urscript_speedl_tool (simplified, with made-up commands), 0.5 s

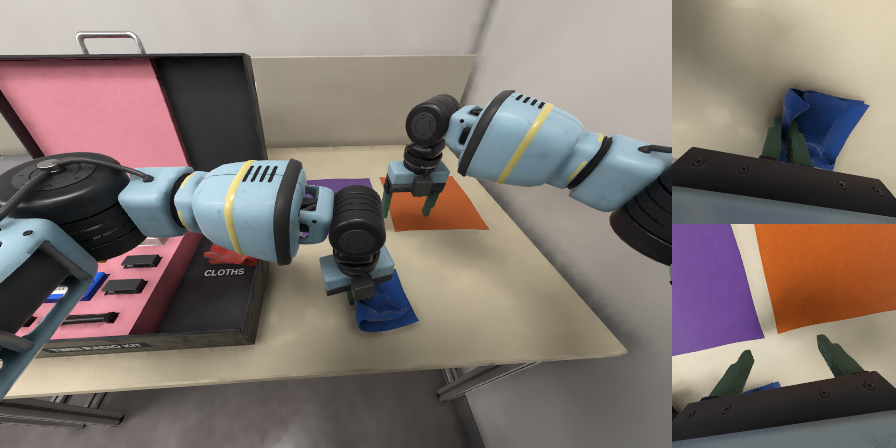R 165 354 397, 0 100 0, 100 0 6, 89. L 38 409 209, 6 100 1, 97 -6 24, 9. Base. Head 0 45. Camera 427, 0 71 71, 100 0 0

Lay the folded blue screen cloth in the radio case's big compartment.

right: speedl(in_tool([0.000, 0.000, 0.000, 0.00, 0.00, 0.00]), a=5)
right: rq_move(50)
left: speedl(in_tool([0.014, -0.045, -0.092, 0.04, -0.01, 0.07]), a=5)
left: rq_move(241)
set_base([0.000, 0.000, 0.000])
set_head([0.00, 0.00])
